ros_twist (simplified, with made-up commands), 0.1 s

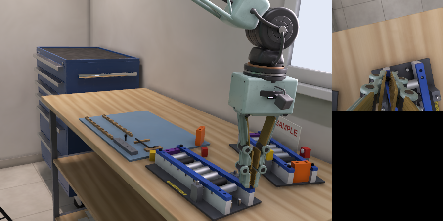R 993 -488 79, 0 0 -100, -93 36 0, 8. Base. Camera 421 -951 429, 55 79 -27, 83 -56 6

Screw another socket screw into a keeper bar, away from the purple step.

twist: {linear: {x: 0.000, y: 0.004, z: 0.000}, angular: {x: -0.01, y: -0.03, z: -1.58}}
gripper: {position: 0.000}
cmd_vel: {linear: {x: 0.000, y: 0.000}, angular: {z: 0.00}}
